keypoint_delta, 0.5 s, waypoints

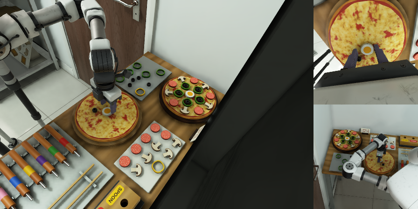R -121 613 453, -1 100 0, 75 1 -66, 49. Base. Camera 674, 9 79 61, 99 -11 0

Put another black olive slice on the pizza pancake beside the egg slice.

R563502642516500485482500515 B500500500
